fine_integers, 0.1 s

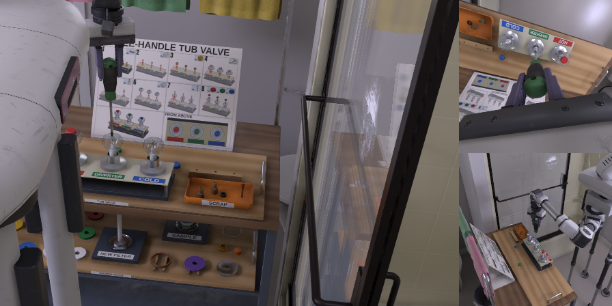R 585 -197 1163, -1 0 -100, -33 94 1, 31. Base. Camera -644 -339 1700, 85 -10 -52, -8 -99 7
58524,-19679,116304,5234,-30929,-81,3076,0,0,0

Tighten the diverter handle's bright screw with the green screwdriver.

58609,-19659,115909,-2680,-31266,-108,2130,-10,5,0
